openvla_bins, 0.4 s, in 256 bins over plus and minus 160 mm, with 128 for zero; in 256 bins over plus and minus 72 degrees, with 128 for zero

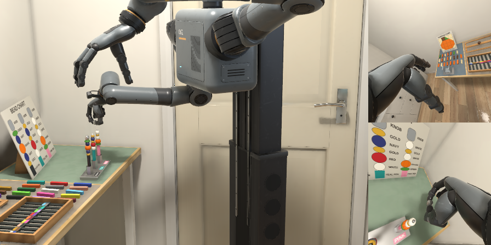R -365 7 2039, -3 96 28, -56 -25 79, 4, tips 17 31 107, 25 58 109, 6 45 64, -14 42 57. L -188 -102 1164, -4 97 22, 93 -5 37, 96, tips 17 13 122, 29 -106 123, 6 -107 125, -18 -107 121. Base. Camera 639, -2 -97 -23

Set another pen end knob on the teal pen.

135 136 63 128 125 128 0 128 128 128 128 128 128 128 128 128 128 128 128 128 128 128 128 128 128 255 128 128 128 128 128 128 128 128 128 128 128 128 128 128 128
